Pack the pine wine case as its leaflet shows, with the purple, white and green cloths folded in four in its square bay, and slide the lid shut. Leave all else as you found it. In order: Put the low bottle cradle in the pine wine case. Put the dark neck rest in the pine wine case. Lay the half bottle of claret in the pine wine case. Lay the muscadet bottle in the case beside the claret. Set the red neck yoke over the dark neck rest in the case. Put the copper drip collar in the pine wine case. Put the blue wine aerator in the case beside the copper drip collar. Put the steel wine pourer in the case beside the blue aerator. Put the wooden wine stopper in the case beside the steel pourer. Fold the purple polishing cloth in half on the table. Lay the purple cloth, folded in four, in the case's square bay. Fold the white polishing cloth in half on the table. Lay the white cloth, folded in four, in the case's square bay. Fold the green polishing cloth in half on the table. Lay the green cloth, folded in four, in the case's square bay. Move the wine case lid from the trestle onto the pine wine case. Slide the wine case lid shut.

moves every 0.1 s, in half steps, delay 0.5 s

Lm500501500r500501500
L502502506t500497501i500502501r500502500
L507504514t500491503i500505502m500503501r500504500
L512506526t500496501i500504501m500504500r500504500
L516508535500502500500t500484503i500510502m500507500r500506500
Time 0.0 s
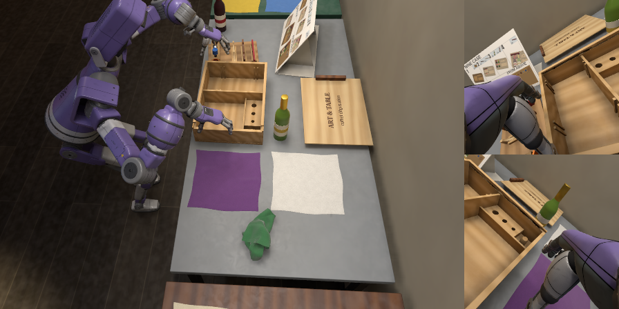C556 R467764456500600500599500510096t515488623i521606624m504606625r487607622e402757406 L466756560500600500401500490096t515512623i521394624m504394625r487393622e406735619

L521512546t500499500i500499500m500501500r500502500
L525514555500502500500t500498500i500498499m500504500r500505500
L528516560500502500500i500501498m500504500r500505500
L529516562500504500500t500499499m500507500r500505500
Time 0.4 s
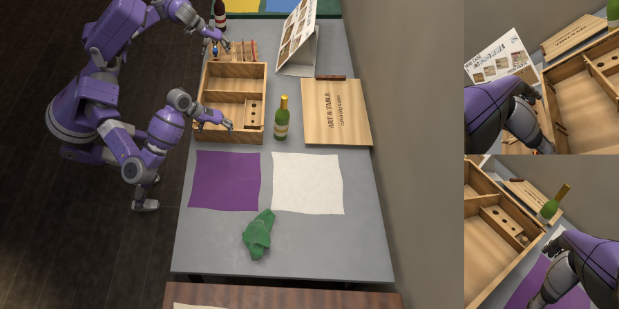C556 R467764456500600500599500510096t515488623i521606624m504606625r487607622e402757406 L467757563500600500400500490093t515506625i521399626m504396626r488397622e404736620

L530516564t500493499i500505498m500510500r500508500
L529516562t500491499i500506499m500510500r500506500
L528514560499502498500t500490500i500510500m500512500r500509500e483502514
L528516563500504500500t500495500i500504500m500502499r500506500
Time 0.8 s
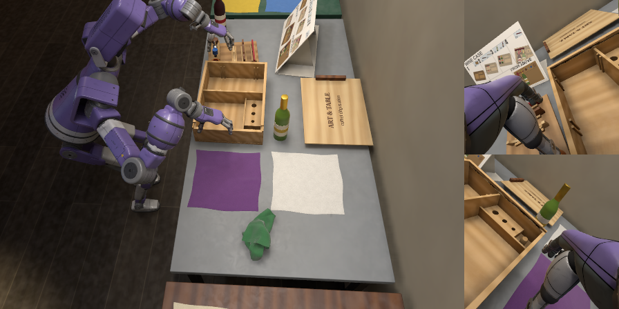C556 R467764456500600500599500510096t515488623i521606624m504606625r487607622e402757406 L473761576500600500400500492083t515502625i521406627m504403625r488404622e400739625

L528518563t501480499i500511500m500506499r500508500
L529520558502502499500t500497500i500503500m500504500r500503500
L525530553t499495500i500507500m500510501r500507500
L518544541t499498500i500505500m500511501r500511500
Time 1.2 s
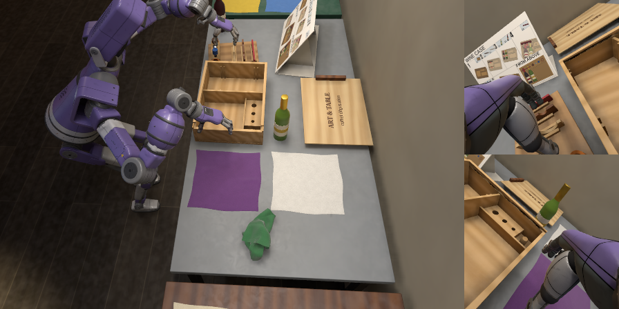C556 R467764456500600500599500510096t515488623i521606624m504606625r487607622e402757406 L479764588500600499400500494066t515494624i521413626m504413626r488411622e396741628

L511552527499502498500t499497500m500505500r500511500
L506550508t500497500i500506500m500506500r500505500
L501542502t500497500i500506500m500504500r500504500
L500530500t500496500m500504500
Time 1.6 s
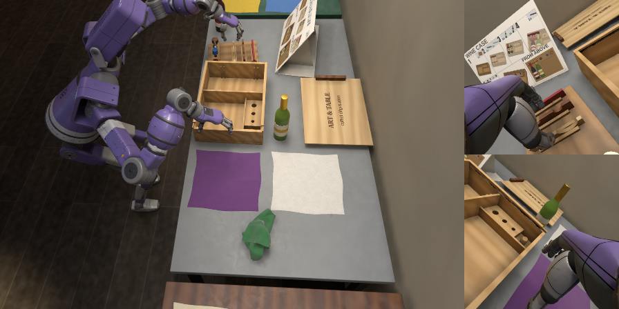C556 R467764456500600500599500510096t515488623i521606624m504606625r487607622e403757406 L485770602500600500400500496048t515484625i521421626m504422626r488419622e395743629

L500518500t500495500
Lt500495499i500504499m500502499
Lt501488497i500508498m500504498
Lt500499500i501500500m499500500
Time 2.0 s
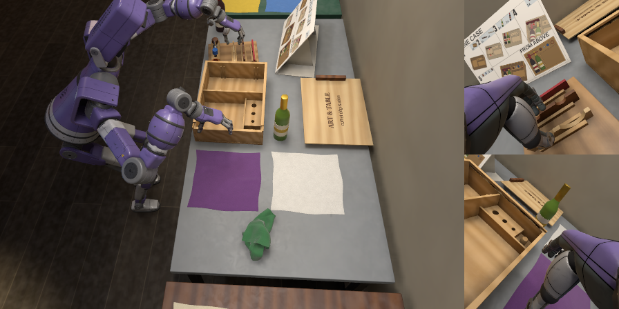C556 R467764456500600500599500510096t515488623i521606624m504606625r487607622e403757406 L486779604500600499400500497038t515481625i521428626m504429626r488428622e393747630

Lt500502501i500498501m500499501
L500504500i500496501m500498501
L500510500t500501500i500499500m501500500r500501500
L499520498m500501500
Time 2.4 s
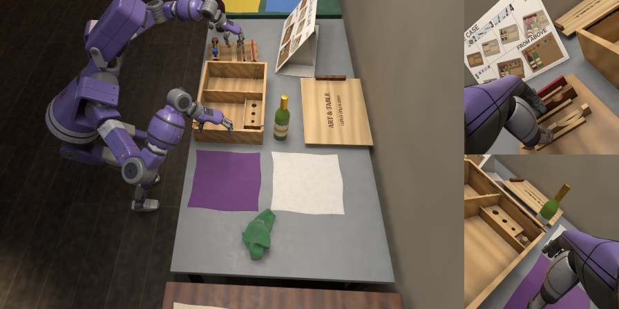C556 R467764456500600500599500510096t515488623i521606624m504606625r487607622e403757406 L487781604500600499400500497026t515474624i521433625m504432625r488430622e393748630

L499528498t500499500i500501500
L499532498t500497500i500502500m500501500r500501500e494506502
L499532498t500492499i500504499m500502499e494506502
L499526498t499500500i500501500m500501500e500506500
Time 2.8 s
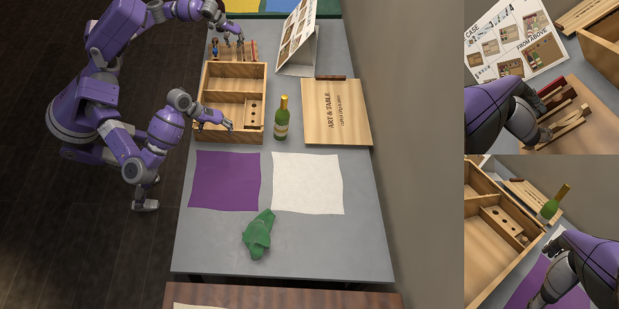C556 R467764456500600500599500510096t515488623i521606624m504606625r487607622e403757406 L487782604500600499400500497029t515475624i521431625m504431625r488430622e393749630

L499522498t500502500i500499500
L499512498
hold
L500500500
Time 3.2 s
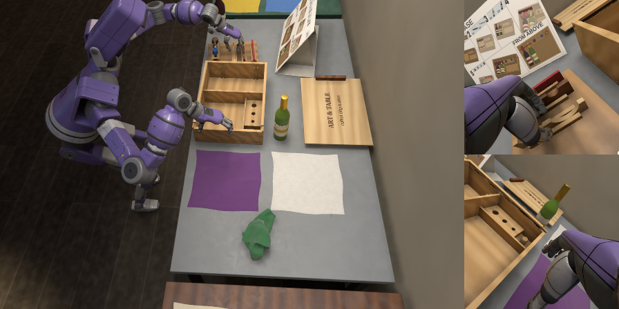C556 R467763456500600500599500510096t515488623i521606624m504606625r487607622e402757406 L486789604500600500400500497024t515472624i521433625m504432625r488431622e392750630

hold
Lm500501500
Lt500496500i500504500m500505500r500505500
Lm500505500
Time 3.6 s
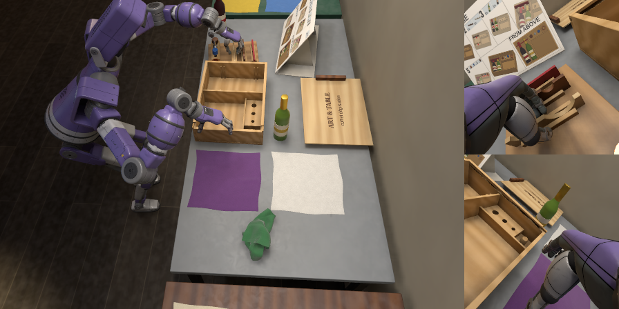C556 R467764456500600500599500510096t515488623i521606624m504606625r487607622e402757406 L486792604500600499400500497026t515474624i521433625m504433625r488432622e392752630

Li500504500m500505500r500505500
Lt500497500i500504500m500505500r500505500
Lt500497500i500504500m500505500r500505500
Lt500497500i500504500m500506500r500505500
Lt500497500i500505500m500506500r500505500
Lt500496500i500505500m500506499r500505500
Li500505500m500501499r500505500
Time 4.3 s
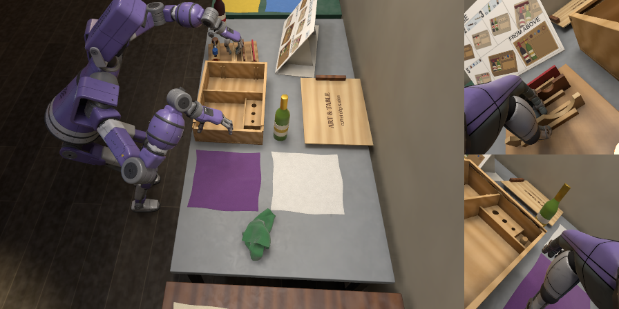C556 R467764456500600500599500510096t515488623i521606624m504606625r487607622e402757406 L486792604500600499400500497018t515470624i521437625m504438626r488437622e392752630

Lt500501500i500505500m500500499r500505500
Li500505500
Lt500493498i500503499m500504499r500504500
Lt502480494i499508496m500506498
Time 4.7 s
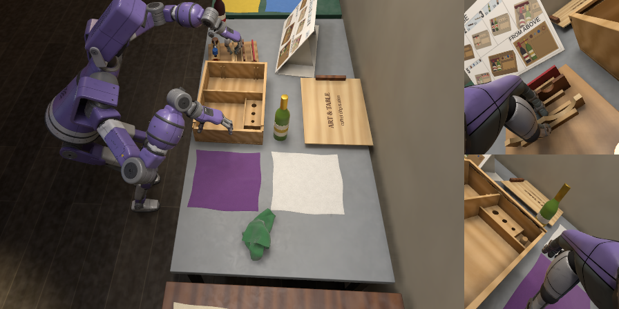C556 R467764456500600500599500510096t515488623i521606624m504606625r487607622e402757406 L486792604500600499400500497009t515467624i521442625m504445626r488443622e392752630

Lt503472489i499514493m500509496
Lt503473489i499516492m501510495
Li498518492m501511494r500501500
L500500500
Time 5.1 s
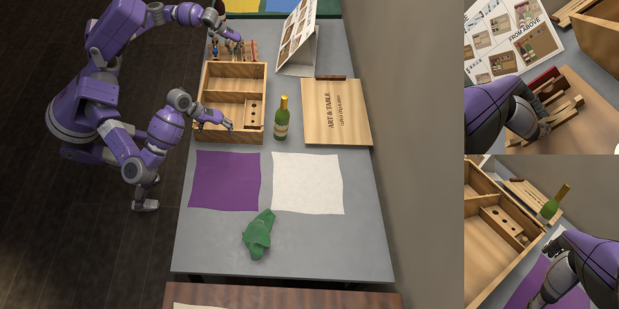C556 R467764456500600500599500510096t515488623i521606624m504606625r487607622e402757406 L486792604500600499400500497008t515468624i521446626m504445625r488449622e392752630

hold
hold
L500494500
L498482501
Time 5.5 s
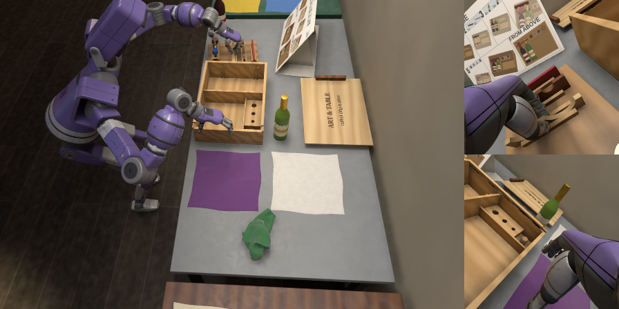C556 R467764456500600500599500510096t515488623i521606624m504606625r487607622e402757406 L486792604500600499400500497003t516463624i523445625m504445626r488451622e392752630

L500466500
L500454500
L500442500
L500428500t501475489i503518492m501509496
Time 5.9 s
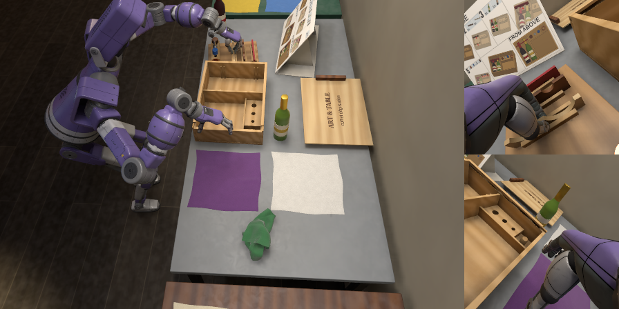C556 R468764456500600500599500510096t515488623i521606624m504606625r487607622e402757406 L486791604500600499400500497003t514463624i516446625m503445625r488452622e392751630

L499420498
L499420496
L496432479e513466491
L490444456500502500500
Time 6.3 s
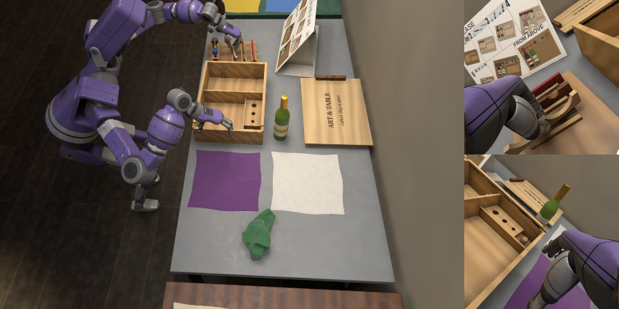C556 R467764456500600500599500510096t515488623i521606624m504606625r487607622e402757406 L486782604500600499400500497002t516463624i516445625m503447625r488452622e393748630

L485464441501504502500t499475489i503519491
L481484428501506502500
L482496426500506500500i502518492m501509495
L482500426500504500500i497513494m501511494
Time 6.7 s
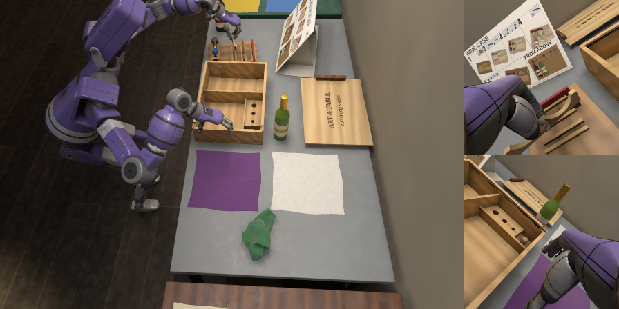C556 R468764456500600500599500510096t515488623i521606624m504606625r487607622e402757406 L485764601500600499400500497002t516463624i516445625m503447625r488452622e395742628

L480500422500504500500t503475489i495510496m501513493
L478500421500506500500e521490481
L481500424498506501500t506475489i498513494m502514492
L480498422498506501500
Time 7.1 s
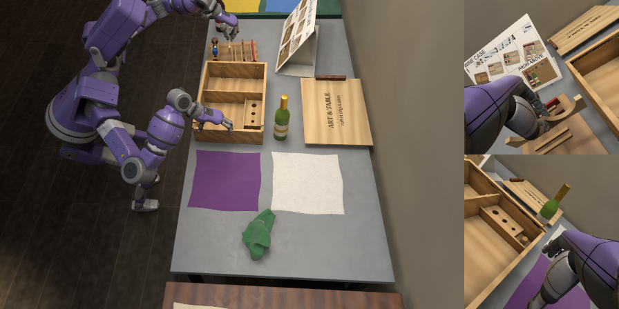C556 R467764456500600500599500510096t515488623i521606624m504606625r487607622e402757406 L482761587500600500400500500002t513463624i525448625m503444626r488452622e399740626

L481500424500504500500t506476490i499516493
L481500421500506500500
L480502422500506500500
L481504424500506500500
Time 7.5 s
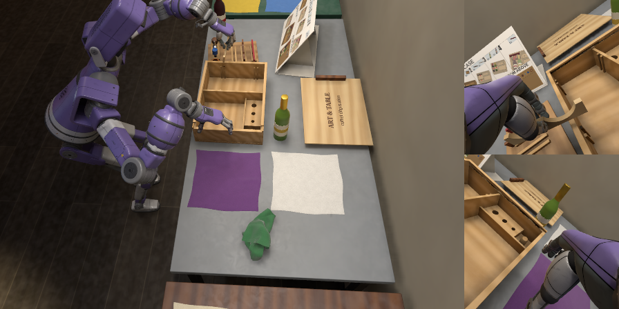C556 R467764456500600500599500510096t515488623i521606624m504606625r487607622e402757406 L477760570500600500400500504002t511462623i521446625m503444626r488452622e403739622

L483518439t507475489i500515493m501514493e521500474
L490534463498502501500
L495536482
L498532494
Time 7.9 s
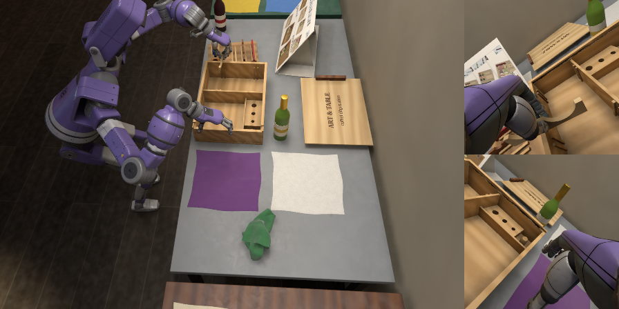C556 R467764456500600500599500510096t515488623i521606624m504606625r487607622e402757406 L473761553500600500400500508002t512463623i520446625m504445626r488452622e409738615

L500522500
hold
hold
L500500500
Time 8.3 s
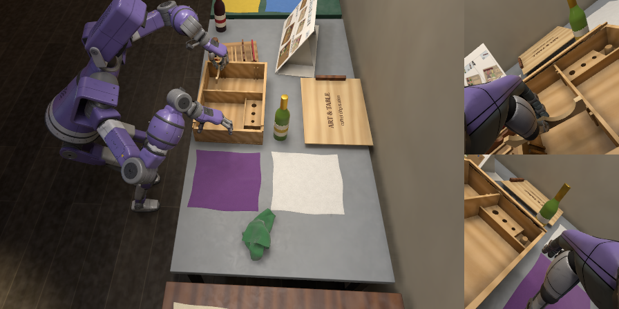C556 R467764456500600500599500510096t515488623i521606624m504606625r487607622e402757406 L470766544500600500400500510002t514463624i521446625m506445626r488452622e412740611

L501502497501500497500
hold
L501506497498500497500
L500508500496498493500t506475489i499514494m499514492
L501508502496498493500
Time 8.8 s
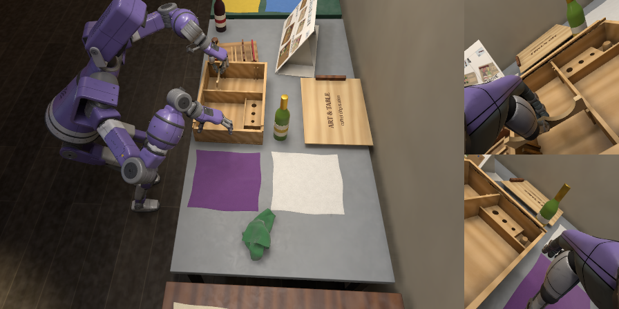C556 R467764456500600500599500510096t515488623i521606624m504606625r487607622e402757406 L470769544500600499401500510002t514463624i521446625m506446626r488452622e412742612

L500508500497500492500
L500506500498500494500m497515491
L501506502498498497500
Lm498513492
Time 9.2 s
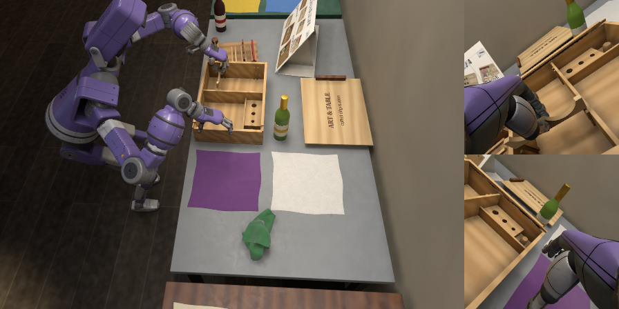C556 R467764456500600500599500510096t515488623i521606624m504606625r487607622e402757406 L471770544503600498401503509002t515463624i521446625m507446626r488452622e412743612

L500500500499500498500i499516493m501507496
Lt501474489m501505498
Lt499474488m499507496
Lt499474489m501506497
